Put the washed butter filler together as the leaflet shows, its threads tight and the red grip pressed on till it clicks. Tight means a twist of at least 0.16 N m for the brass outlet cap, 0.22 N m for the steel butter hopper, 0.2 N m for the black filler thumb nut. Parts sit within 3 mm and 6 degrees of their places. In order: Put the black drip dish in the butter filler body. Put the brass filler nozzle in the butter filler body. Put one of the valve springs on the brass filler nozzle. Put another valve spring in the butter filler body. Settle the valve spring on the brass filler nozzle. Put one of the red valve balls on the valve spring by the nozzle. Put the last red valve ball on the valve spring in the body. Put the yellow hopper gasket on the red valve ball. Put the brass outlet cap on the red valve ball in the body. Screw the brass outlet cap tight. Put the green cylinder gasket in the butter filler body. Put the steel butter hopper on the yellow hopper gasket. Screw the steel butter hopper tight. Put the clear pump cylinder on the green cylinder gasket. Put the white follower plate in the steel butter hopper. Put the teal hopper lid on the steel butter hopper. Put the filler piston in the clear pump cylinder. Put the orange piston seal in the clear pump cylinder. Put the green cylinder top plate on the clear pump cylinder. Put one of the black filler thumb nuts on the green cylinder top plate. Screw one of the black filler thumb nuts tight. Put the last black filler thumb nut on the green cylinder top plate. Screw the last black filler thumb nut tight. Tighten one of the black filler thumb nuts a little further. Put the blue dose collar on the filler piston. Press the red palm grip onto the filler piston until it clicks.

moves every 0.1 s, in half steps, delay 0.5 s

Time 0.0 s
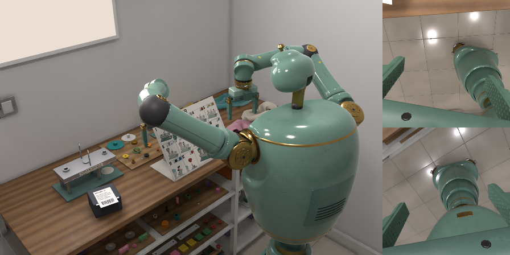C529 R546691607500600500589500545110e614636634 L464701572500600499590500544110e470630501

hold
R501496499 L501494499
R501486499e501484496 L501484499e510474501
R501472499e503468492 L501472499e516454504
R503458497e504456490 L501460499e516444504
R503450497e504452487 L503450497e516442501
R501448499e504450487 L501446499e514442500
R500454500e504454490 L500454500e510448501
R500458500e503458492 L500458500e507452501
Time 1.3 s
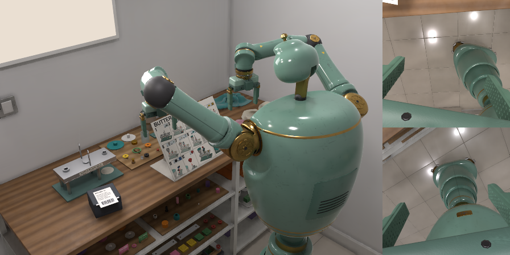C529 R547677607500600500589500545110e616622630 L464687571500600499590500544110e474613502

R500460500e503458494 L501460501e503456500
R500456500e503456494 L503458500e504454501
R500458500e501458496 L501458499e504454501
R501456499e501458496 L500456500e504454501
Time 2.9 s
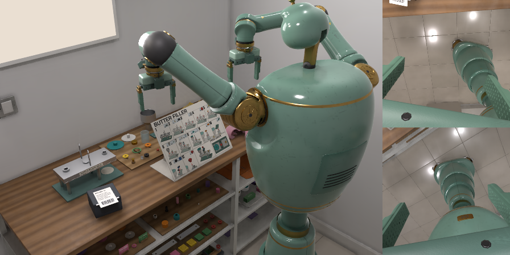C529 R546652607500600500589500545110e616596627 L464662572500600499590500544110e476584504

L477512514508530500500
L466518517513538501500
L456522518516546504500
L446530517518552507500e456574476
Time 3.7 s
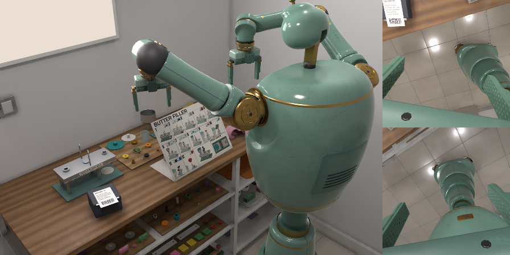C529 R547652607500600500589500545110e617596627 L458665575501600507598498519110e471591502

L395572452514550525500e489622446
L391584425508546528500
L392596398500540531500e517624438
L402608371493534533500e533618434
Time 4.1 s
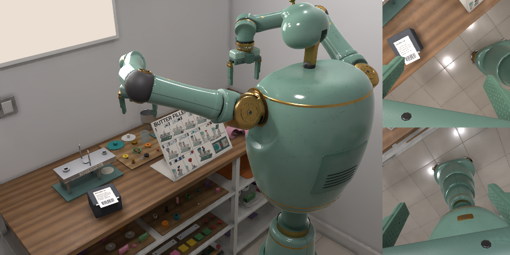C529 R547652607500600500589500545110e617596627 L440675577498598522596508473110e461614495

L418616344486530528500e545606432
L436620320476526524500e557598435
R501498499 L459618309470522518500e562586441
L483612305467520513500
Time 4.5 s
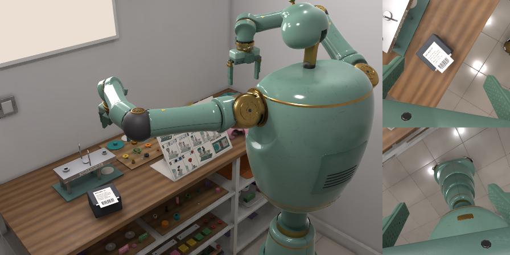C529 R546652607500600500589500545110e617596627 L418693562490595530578526443110e461640483

L506600308467518507500
L523586319466516503500e565548455
L531572339469514500500e559538463
L535556366475512497500e551528472
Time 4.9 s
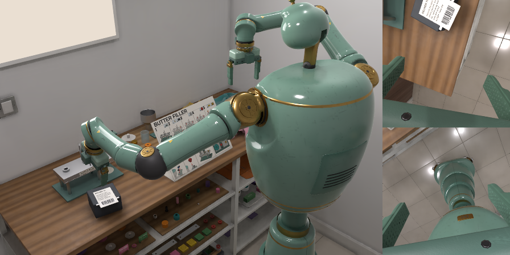C529 R546652607500600500589500545110e617596627 L405714531480596521561529427110e468656473

L533540397482508496500e538518479
L524526434487504496500e524510487
L513512467492502497500e511504494
L504502490
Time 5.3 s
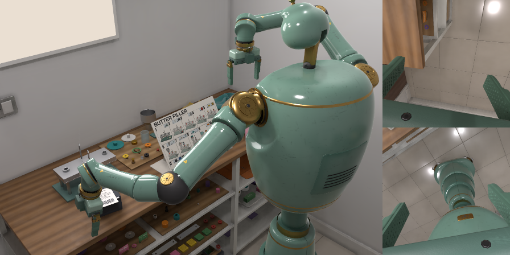C529 R547652607500600500589500545110e616596627 L408736488479598500548511413110e486671460

hold
hold
hold
hold
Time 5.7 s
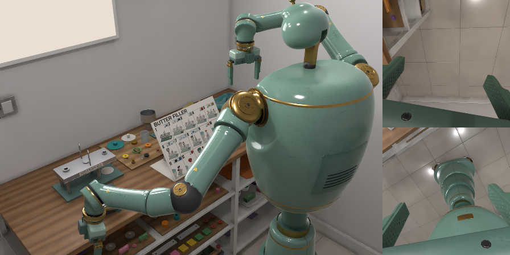C529 R547652607500600500589500545110e616596627 L414742472482598491545500411110e492674457

B501500498
B502501493
B505503486
B508504478
B511505470
B514507462
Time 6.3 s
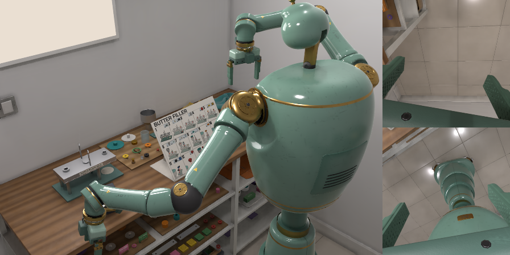C529 R547652607500600500589500545110e617596627 L414742472482598491545500411110e491674457

B516508454
B519509447
B521510441
B523511435
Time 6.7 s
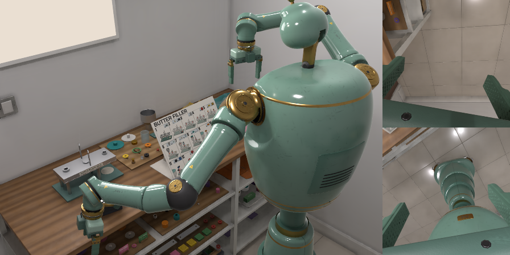C529 R548652610500600500591500541110e618596627 L410742480481598492541500409110e487674462

B525511430
B527512426
B529513422
B530513418
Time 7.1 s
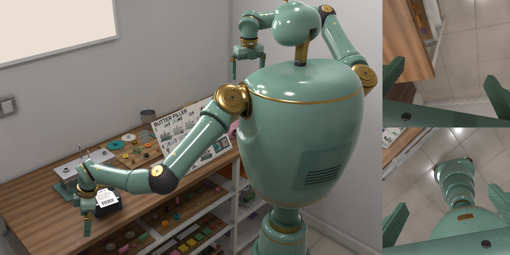C529 R552652620500600500596500529110e625596628 L399742509480598494529500404110e473674481

B530513417
B531513416
B531513415
B531513415
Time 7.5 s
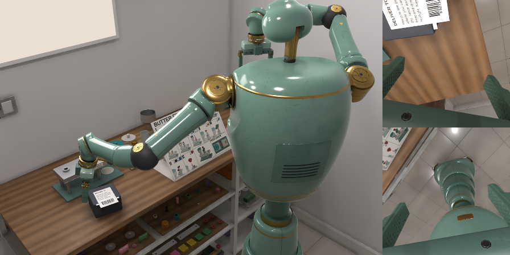C529 R564652635500600500600500506110e637596626 L389742563480598499506500400110e453674524

B530514416
B529513418
B529513421
B528512425
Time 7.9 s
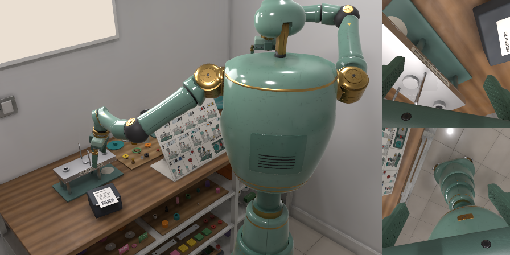C529 R577652647500600500599500484110e646596623 L391742614480598503484500401110e445674557

B526512429
B524511434
B521510440
B519509446
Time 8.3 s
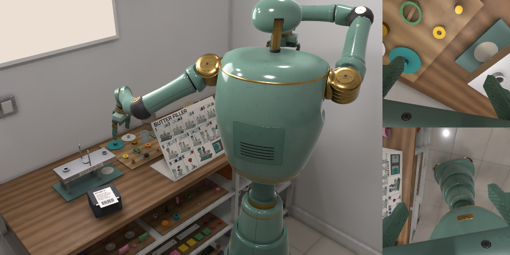C529 R596652657500600500592500460110e656596616 L407742671481598508460500408110e446674602

B517508453
B515507460
B512506468
B509504475
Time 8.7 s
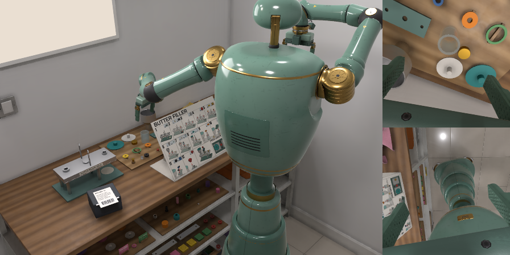C529 R615652661500600500580500440110e664596606 L434742719483598512440500420110e457674646

B505503484
L498498496 B502501492
hold
hold
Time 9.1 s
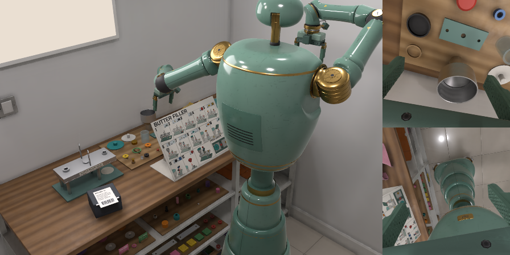C529 R626652662500600500571500430110e668596601 L455742743485598514430500429110e467674666

hold
hold
L501514502500498500460
L501532502500494500460
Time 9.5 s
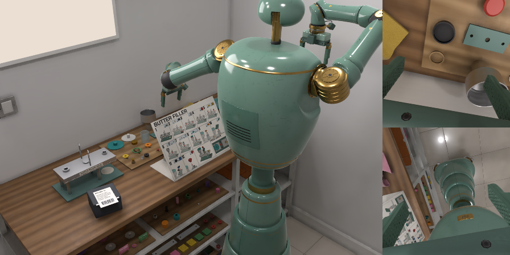C529 R629652661500600500568500427110e668596600 L461742750486598515427500432110e470674671

L502550504500492500460
L505564504501490502500
L506576506501488502500
L504582507501486502500
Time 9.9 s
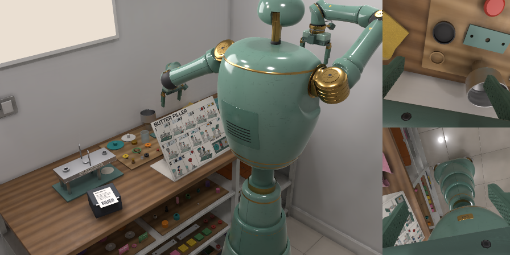C529 R629652661500600500568500427110e668596600 L461742749486598515427500432110e470674671

L504576507500486500500
L505564504500488500500
L505546504
L503530501
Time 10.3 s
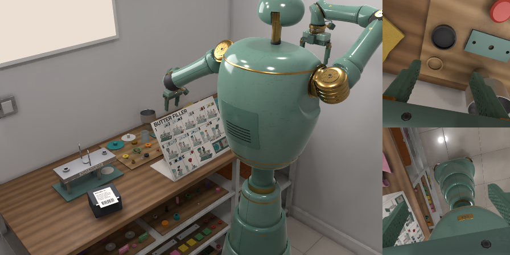C529 R629652661500600500569500427110e668596600 L462754750484598514432499427068e475679675

L500514500
L500504500
hold
hold
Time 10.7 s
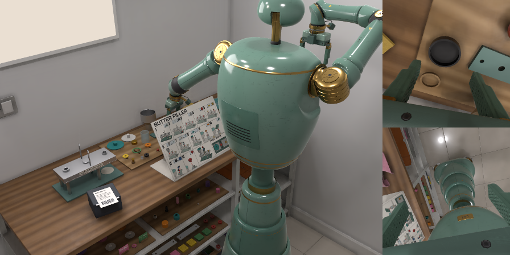C529 R629652661500600500569500427110e668596600 L463770752483598512439499421068e483685681

hold
hold
L502514499
L502528499
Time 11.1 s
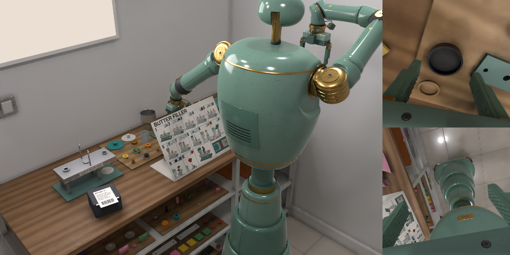C529 R629652661500600500569500427110e668596600 L463773752483598512439499421068e485686682

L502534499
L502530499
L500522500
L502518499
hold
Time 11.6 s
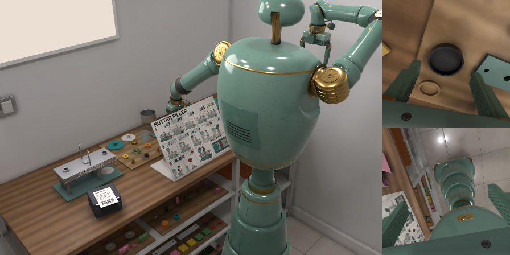C529 R629652661500600500569500427110e668596600 L463775752483598512438499421068e487687684

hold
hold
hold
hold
